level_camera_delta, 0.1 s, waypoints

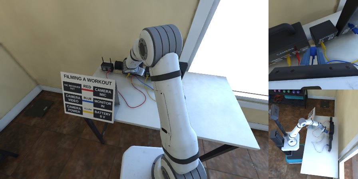R 50 566 681, 35 71 61, 85 3 -52, 19. Base. Camera 1520, 0 75 66, 100 0 0

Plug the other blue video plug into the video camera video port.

R407504523503474497481 B499500500
